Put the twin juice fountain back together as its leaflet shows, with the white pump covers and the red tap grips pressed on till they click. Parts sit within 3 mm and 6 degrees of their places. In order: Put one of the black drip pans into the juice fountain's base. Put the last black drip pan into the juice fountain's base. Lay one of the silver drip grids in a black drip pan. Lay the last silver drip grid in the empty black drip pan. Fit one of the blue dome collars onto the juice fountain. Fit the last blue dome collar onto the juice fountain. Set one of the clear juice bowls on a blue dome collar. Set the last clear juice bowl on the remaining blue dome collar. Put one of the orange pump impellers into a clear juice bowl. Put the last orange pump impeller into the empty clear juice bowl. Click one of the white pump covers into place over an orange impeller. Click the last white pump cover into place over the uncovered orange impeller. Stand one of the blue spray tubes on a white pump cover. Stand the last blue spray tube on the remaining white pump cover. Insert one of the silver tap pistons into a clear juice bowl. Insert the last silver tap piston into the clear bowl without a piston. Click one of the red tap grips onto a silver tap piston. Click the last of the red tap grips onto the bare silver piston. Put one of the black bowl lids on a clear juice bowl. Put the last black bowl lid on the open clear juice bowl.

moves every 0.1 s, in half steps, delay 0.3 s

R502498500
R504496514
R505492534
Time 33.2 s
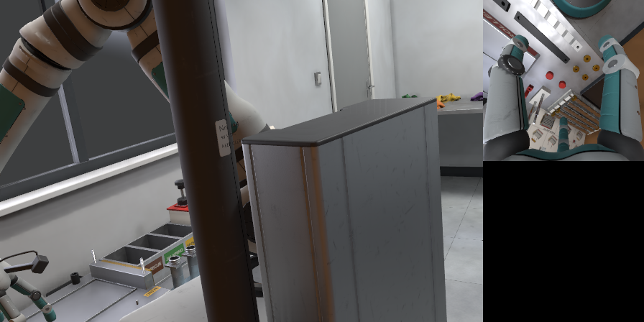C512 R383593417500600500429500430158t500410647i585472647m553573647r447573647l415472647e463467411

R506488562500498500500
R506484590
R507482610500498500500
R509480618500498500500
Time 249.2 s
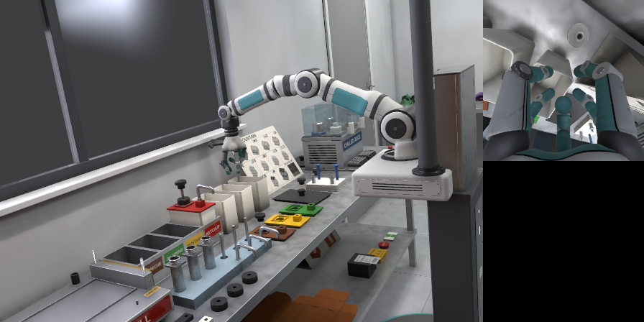C512 R477608725500600500587500549041t500460647i539487647m515520647r512483593l477492647e559523667

R467520527500498514500
R457524531503498520500
R455526533503498522500
R457524533503500520500
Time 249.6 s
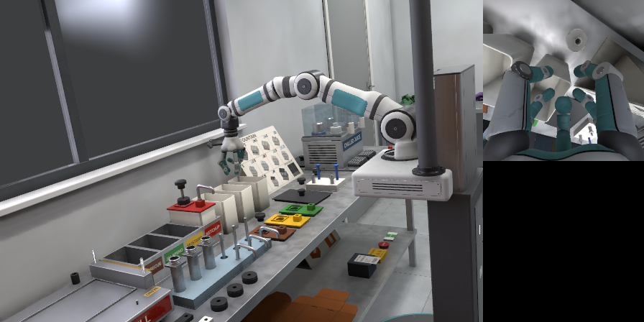C512 R475609727496600500587503550041t500460647i539487647m515520647r512483593l477492647e558526668

R467518527500502516500
R477510519500504512500
R488504508
R498500502
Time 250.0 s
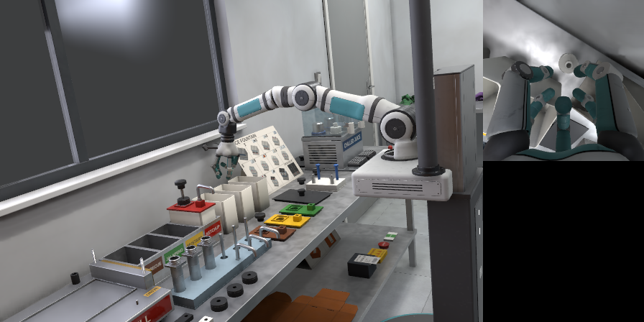C512 R464615734483598502585514551041t500460647i539487647m515520647r512483593l477493647e556536672

hold
hold
hold
hold
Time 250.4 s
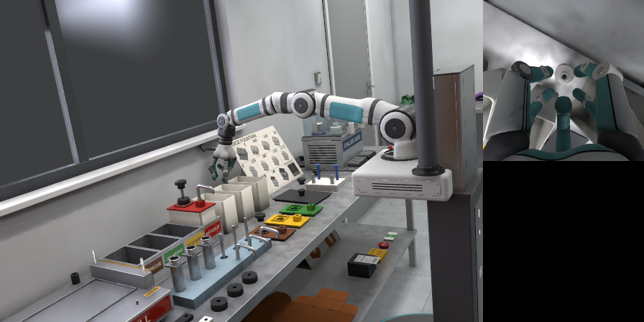C512 R461616737478597502585518549041t500460647i539487647m515520647r512483593l477493647e555542674

R504498498
hold
hold
R502498498
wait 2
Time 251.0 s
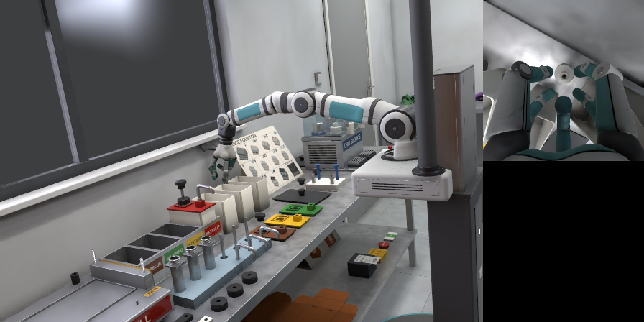C512 R461616737478597502585518549041t500460647i539487647m515520647r512483593l477493647e555541674

Rt500514500i490503501m501501500r498503512l498499500
Rr496505516
Ri489504500r496506516
Ri492503499r495507515
Rr494508515
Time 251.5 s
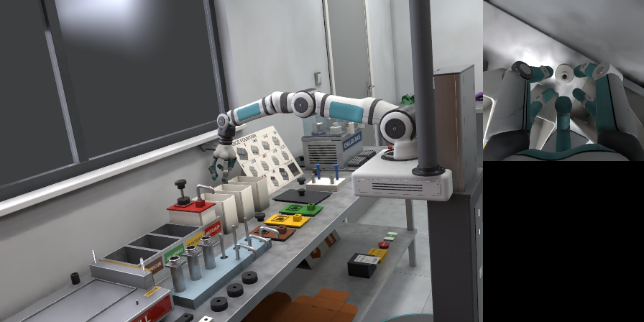C512 R461616736478597502585518549040t500462647i538488647m515520647r512483594l477492647e555541674

Rr494509514
Rr493510514
Rr492511513
Rr492511512
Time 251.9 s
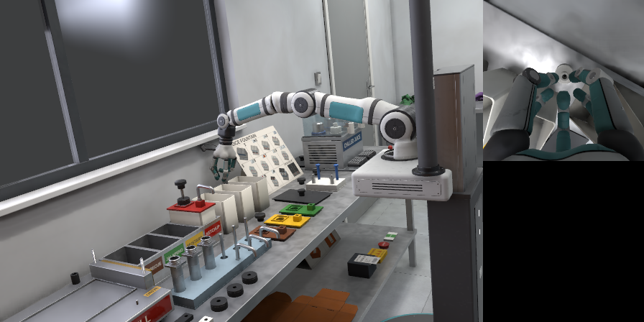C512 R461616736478597502585518549027t500474647i526491647m515521647r507491614l475492647e555541674

Rr491512512
Rr491513511
Rr491512509
Rr493510507
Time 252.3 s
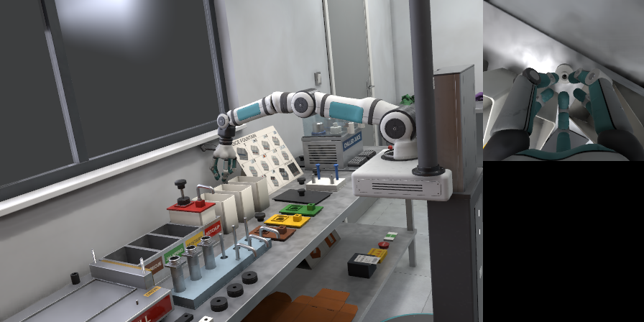C512 R461616736478597502585518549021t500474647i525492647m515521647r498503630l475492647e555541674

Rr495507506
Rr496505505
hold
hold
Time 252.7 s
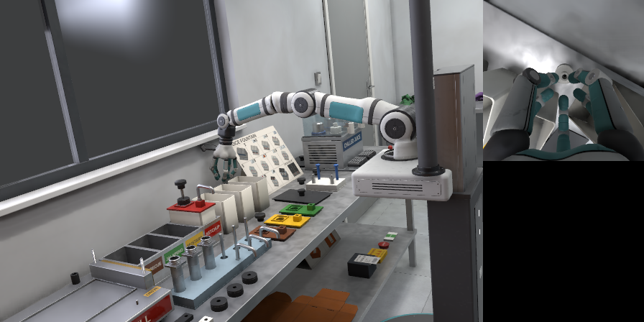C512 R461616736478597502585518549033t500474647i525492647m515521647r488516642l475492647e555541674

R502520502500492500500
R498544502502486500500
R498570502500490500500
R500576500500496502500
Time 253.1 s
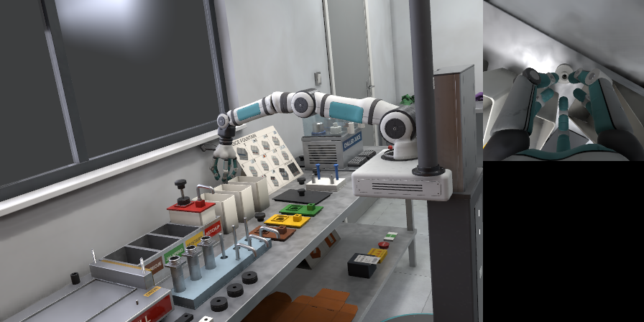C512 R460617737478597502585518550037t500474647i525492647m515521647r484521647l475492647e555541674

R504566500
R504542498
R504520498
hold
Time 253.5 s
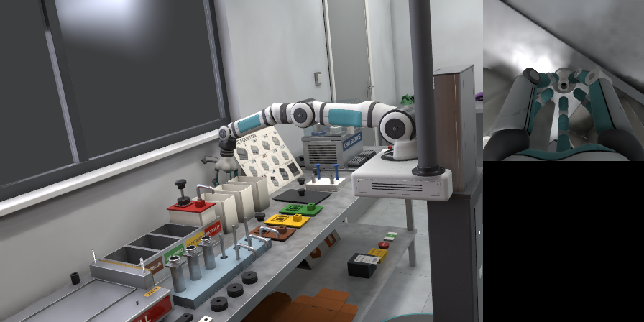C512 R460633737477597501581518555037t500474647i525492647m515521647r484521647l475492647e553552675

Rr499502501
R502502500r498503501
Rr497504501
Rr497505502
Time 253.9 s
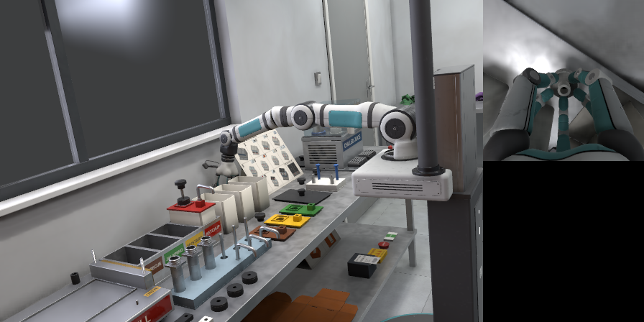C512 R460636737477597501581518555036t500474647i525492647m515521647r485520646l475492647e553553675

Rt500503500i498501500m498498500r501500501l502501500
Rt500506500i494502500m496495500r503497501l506502500
Rt500509500i491503500m495493500r505494501l509503500
Rt500511500i489503500m494491500r506492501l511504500
Rt500506499i494502499m496495499r506492500l506502499
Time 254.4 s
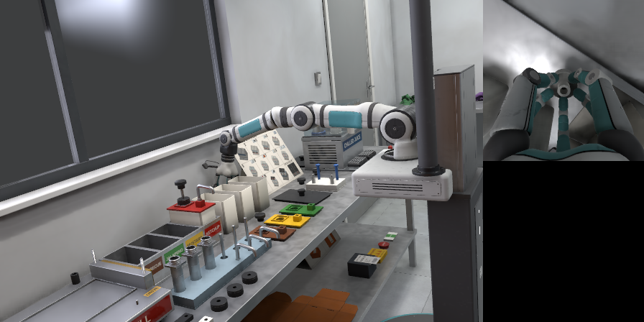C512 R460636737477597501581518555036t500474647i525492647m515521647r485521646l475492647e553554675

Rt500501499i499500499m496495499r503496500l506502499
Rt500508496i491503495m495493495r504494496l508503496
Rt500518490i477508486m487482486r512484487l520507487
Rt500527483i466511475m480474475r518475476l530510476
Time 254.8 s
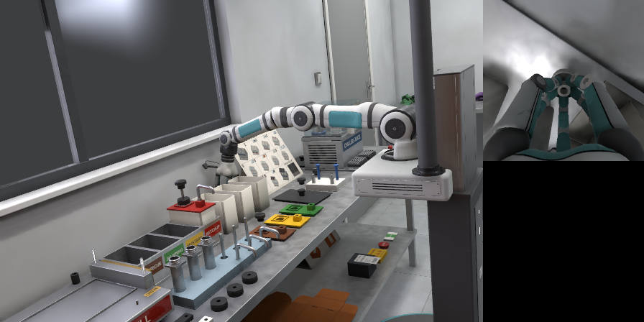C512 R460636737477597501581518555019t500483648i517494648m510514648r490514647l484495647e553554675

Rt500528481i464512472m479471472r520473473l532510473
Rt500525484i468511476m482474476r518475477l529509477
Rt500520488i474509482m486478483r515481484l523506484
Rr515482484
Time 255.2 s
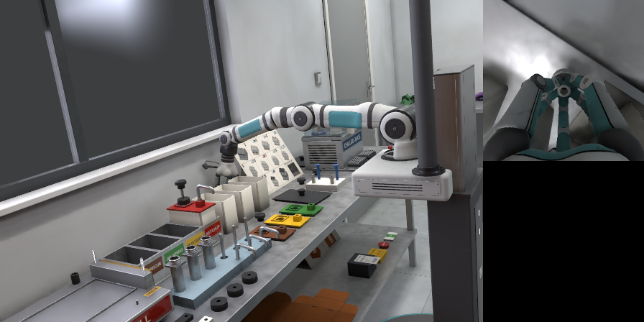C512 R460636737477597501581518555016t500484647i516495647m509513646r491512646l487496646e553554675

hold
Rr516482484
R504494500
R504476500
R504452498500498500500
R508426496500494502500
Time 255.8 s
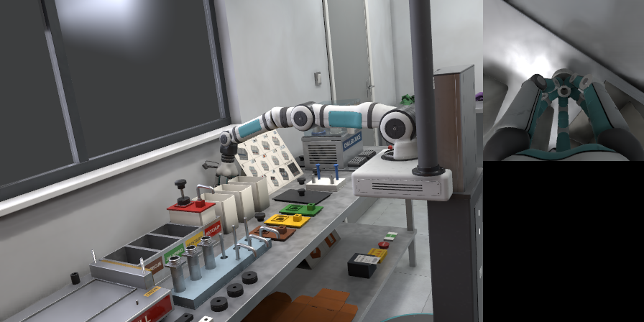C512 R460636737477597501581518555015t500484647i516494647m509513646r491512646l487496646e553554675

R516410492498488504500
R528406485498480506500t500521487i473510481m485477481r516480482l524506483
R535414481498472508500t500520488i475510483m486478483r516481484l523505485
R539418481498468508500t500522486i472511479m484475479r517479481l526506482
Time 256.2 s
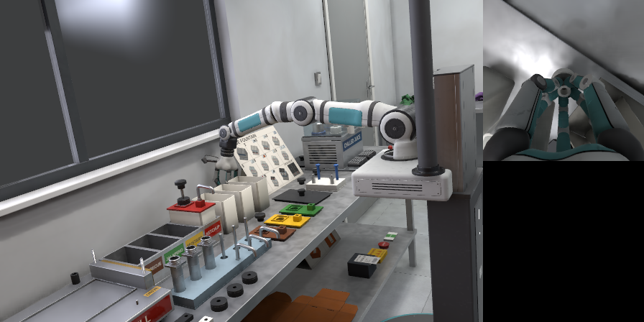C512 R460627737477597501580519557015t500484647i516494647m509513646r491512646l487496646e554546675

R544424483498466508500t500524484i469511476m482473476r519476478l529507479
R556438486502462504500t500526482i466512472m480471472r521474474l531508475
R572454492506458498500
R582464496508454496500
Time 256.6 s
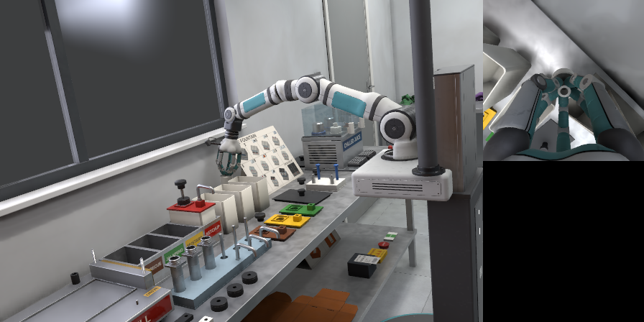C512 R467608733472596495567523571015t500484647i516495647m509513646r491512646l487496646e561526673

R584470498508452494500
R586472500508454492500
R586474498506454492500
R586472498506452494500
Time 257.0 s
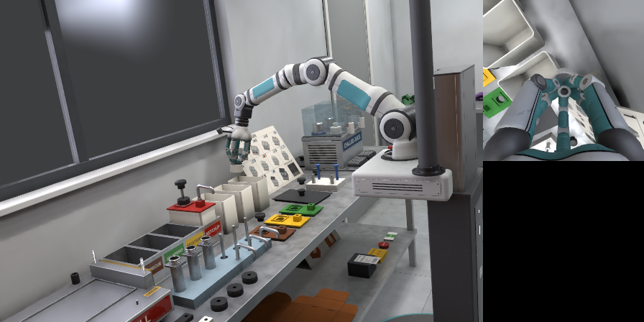C512 R481598731474596490541521589015t500485646i516495646m509513646r491512646l487496646e570512670

R586472498506452494500
R586472500504452494500
R586474498502452494500
R586474498502452494500m481470472l531507476
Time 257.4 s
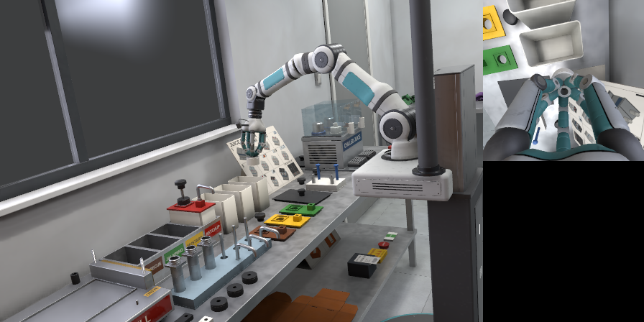C512 R499592730482598487508514599015t500485646i516495646m509513646r491512646l487496646e579502667

R586472498502452494500
R586472500500452494500
R582474500500454494500
R566480500500464496500
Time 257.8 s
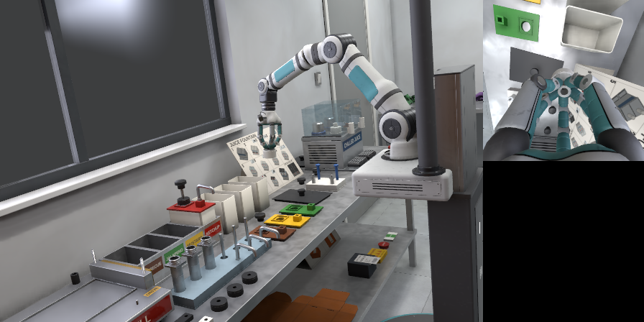C512 R518586730490598485473512595015t500485646i516495646m509513646r491512646l487496646e587495664

R548484499498474496500
R526492499498486498500
R510496500t500521487i472511480m485475479r518480481l524504484
R502498498500500498500t500519488i475511482m486477482r517482484l522503486
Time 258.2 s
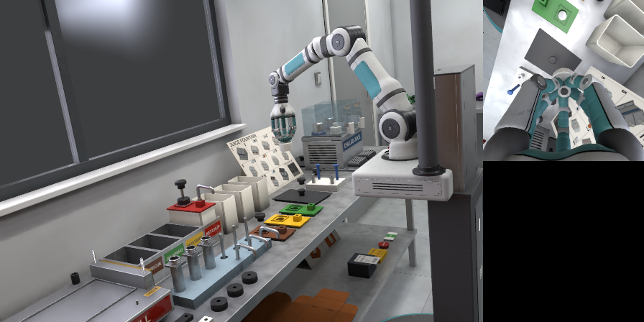C512 R535581729498599484444512582015t500485646i516495646m509513646r491512646l487496646e594490661

hold
hold
R502490500e500494500
R502478500e500480500
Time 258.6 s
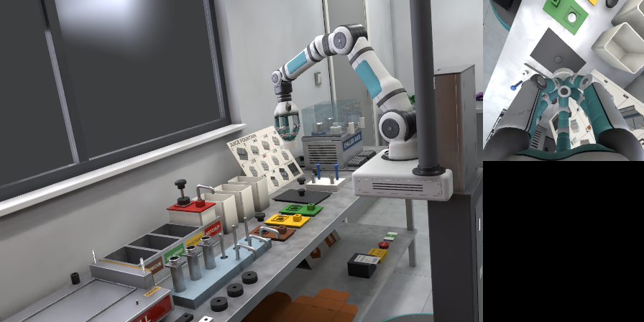C512 R538580729501599483439514578015t500484647i516495647m509513646r491512646l487496646e595490661

R502464500e500466500
R502454498e500458500
R502444498e502456498
R502448500e500458498
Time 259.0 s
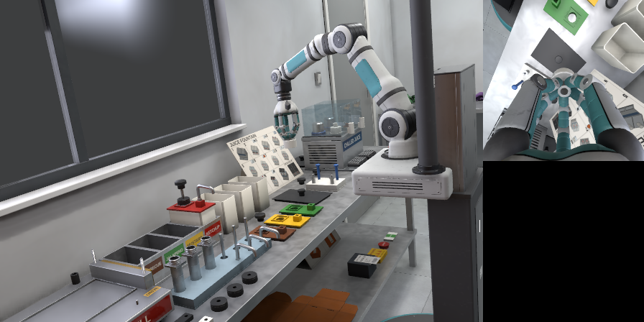C512 R538578729501599483439514578015t500484647i516495647m509513646r491513646l487496646e595488660

R502458500e500460500
R502458500e500460500
R502456498m486476481l521504486e500460500
R502458498e500460500
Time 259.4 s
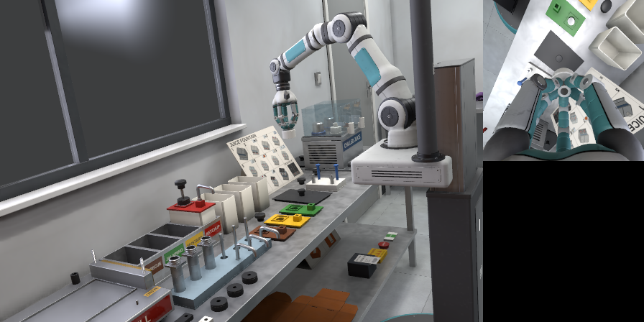C512 R538567729501599483439514578015t500484647i516495647m509513646r491513646l487496646e595478660

R502460498e500460500
R502460500e500460500
R502458500e500460500
R502460500e500460502
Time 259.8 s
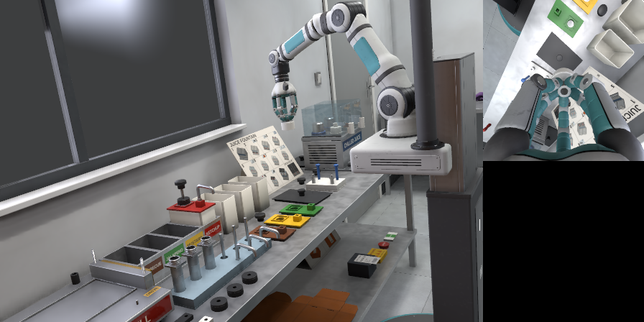C512 R538558729501599483439514578015t500484647i516495647m509513646r491513646l487496646e595469660

R502470498e498460502
R502484498e498474502
Rt501520488i474511481r516481483l521503487
hold
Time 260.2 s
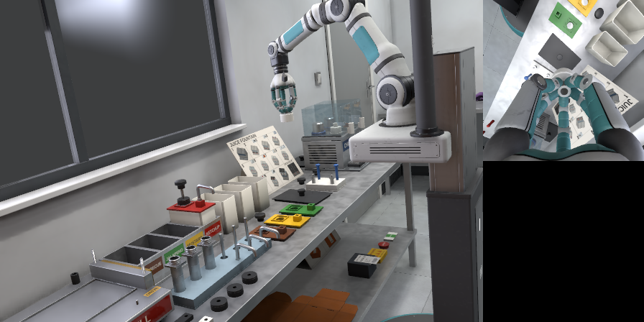C512 R538550729501599483439514578015t500484647i516495647m509513646r491513646l487496646e595461660

hold
hold
hold
B500499500
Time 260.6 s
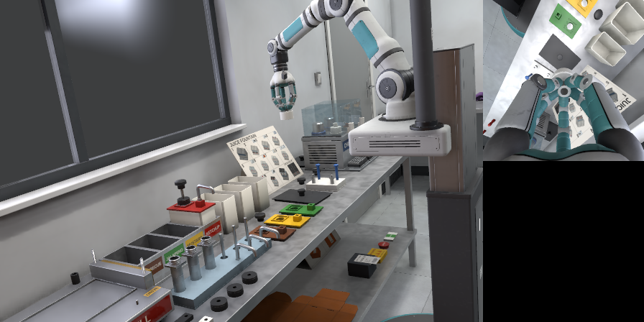C512 R538548729501598483439514578015t500484647i516495647m509513646r491512646l487495646e595457661

B500494500
B500486500
B500478500
B500472500
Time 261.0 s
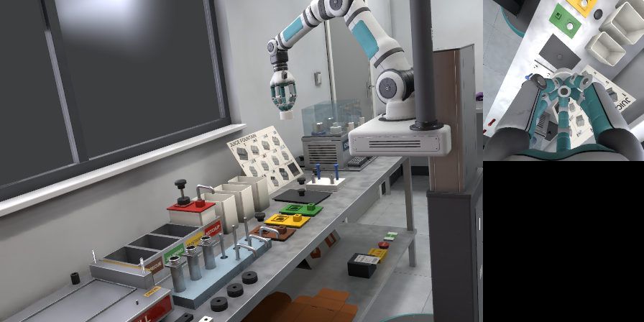C512 R538548729501599483439514578015t500484647i516495647m509513646r491512646l487495646e595457661

B500465500
B500459500
Rt501520488m487475481l520504488 B500454500
B500449500
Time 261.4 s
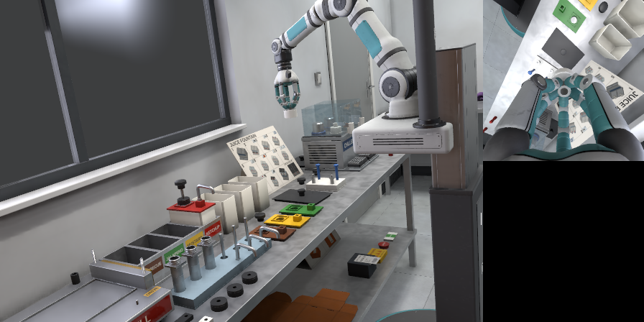C512 R544548738501599483439514578015t500484647i516495647m509513646r491512646l487495646e600457668

B500444501
B500439501
Rt501521487i473511480m486475480r517481482l521504487 B500435500
Rt501521487i472511480m485474479r517480482l522504486 B500433500
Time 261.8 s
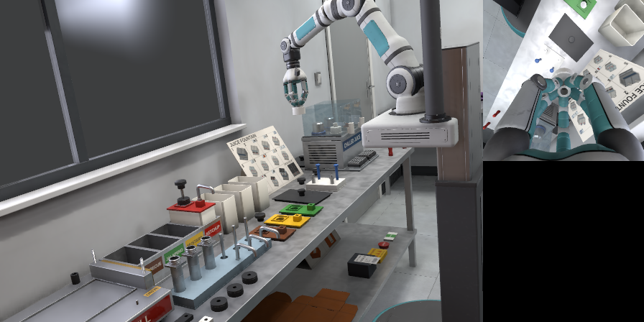C512 R556548755501599483439514578015t500484647i516495647m509513646r491512646l487496646e611457684

Rt501522486i472512479r518480481 B500431500
Rt501522486i471512478m485473478r518479480l523504485 B500429500
Rt501523485m484473477l524504484 B500428500
Rt501523485i470512477r519478479 B500428500
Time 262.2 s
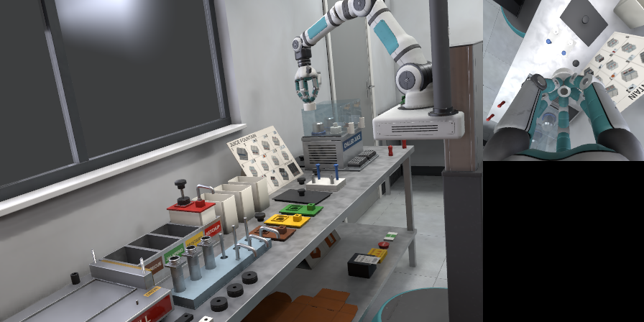C512 R572548779501599483439514578015t500484647i516495646m509512646r491512646l487496646e626457707

Rt501523484i469513476m484472475r519478478l525505483 B500429500
Rt501524484i469513475m483471475r519477478 B500430500
Rt501524484i468513475r520477477l526505482 B500432500
Rt501525484i468513474m483471474r520476477 B500434501
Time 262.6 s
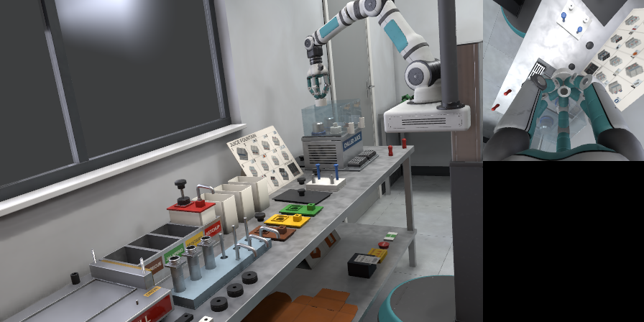C512 R589548805501599483439514578015t500484647i516495646m509512646r491512646l487495646e644457733

Rt501525483i467513473m482470473r520476476l527505481 B500437501
Rt501526482m482470472r520475475l528505480 B500441500
Rt501526482i466514472 B500446500
Rt501526482r521475475 B500451500
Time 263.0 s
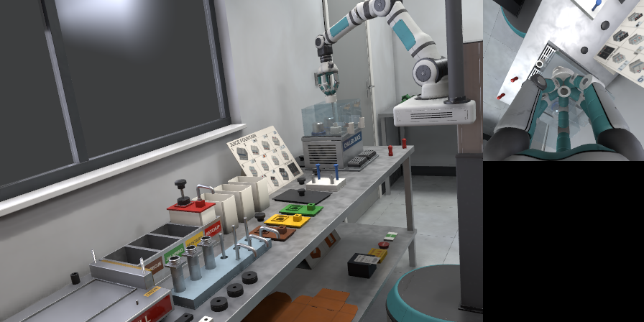C512 R608548832501598483439514578015t500484647i516495646m509512646r491512646l487496646e664457763

Rt501526483 B500457500
B500463500
B500469500
B500475500
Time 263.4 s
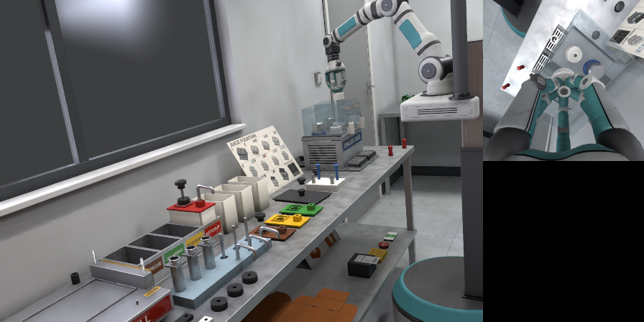C512 R619548849501598483439514578015t500484647i516495646m509512646r491512646l487496646e674457778

B500482500
B500489500
hold
hold
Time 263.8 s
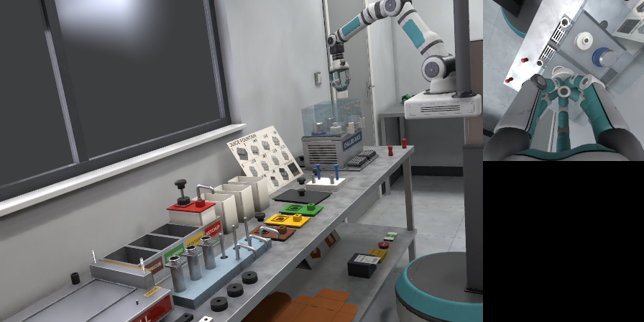C512 R626548859501598483439514578015t500484647i516495646m509512646r491512646l487496646e682457790

R502498498
R508502514
R515510528500498500500
R515532526
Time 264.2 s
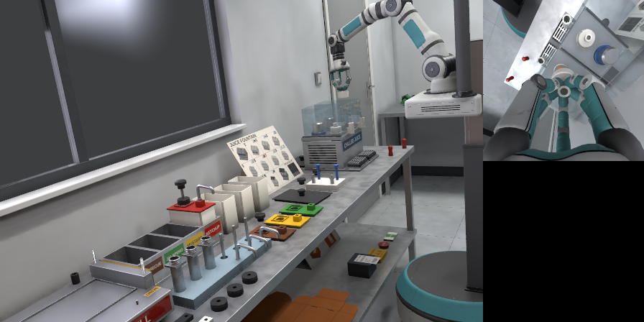C512 R627548860501599483439514578015t500484647i516495646m509512646r491512646l487496646e684457792

R510556516
R506576506
R502588502
R502592500502500502500t501527482i465514471m481469471r522475474
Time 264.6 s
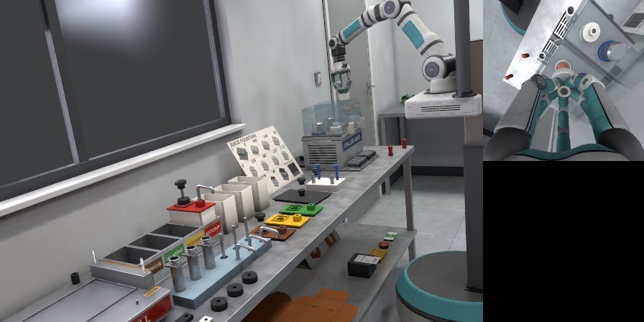C512 R629553865501598483438514577015t500484647i516495646m509512646r491512646l487495646e683459795

R502586498t501527482
R504566496
R502544498t501527482i466514472
R502522500
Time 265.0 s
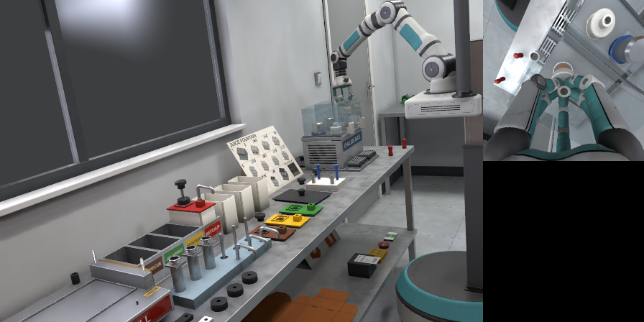C512 R629573866501599483438514577015t500484647i515495646m509512646r491512646l487496646e680464800

hold
hold
Rt501527482
Rt501527482
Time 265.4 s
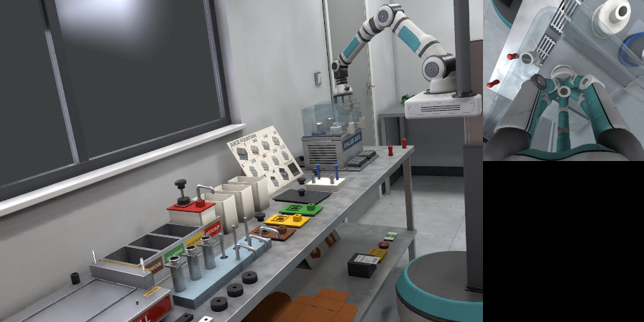C512 R629581866500599483438513577015t500484647i515495646m509512646r491512646l487496646e678467803

Rt501527482
Rt501527482
Rt501527481m482469471
R502498498
hold
R502500498
R502512502500500498500
R504528504
R502532502
R502530500
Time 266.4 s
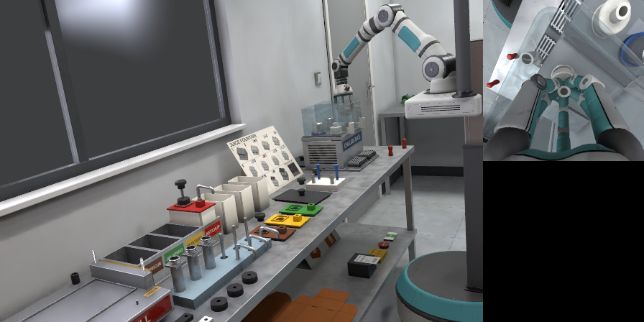C512 R629582866501599483438513577015t500484647i515495646m509512646r491512646l487496646e678467803

R502524498
R502518498
R502516498
R502516498
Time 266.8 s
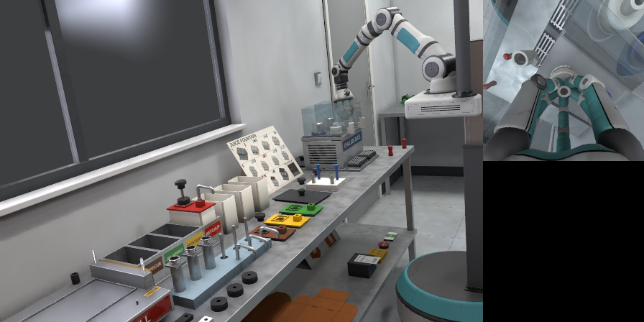C512 R629589866501599483438514577015t500484647i515495646m509512646r491512646l487496646e676470806

R502522498t501527481i467514473m482469472
R502524498t500526482i466511472m479472473r519473474l532511473
R502518498
R502508498
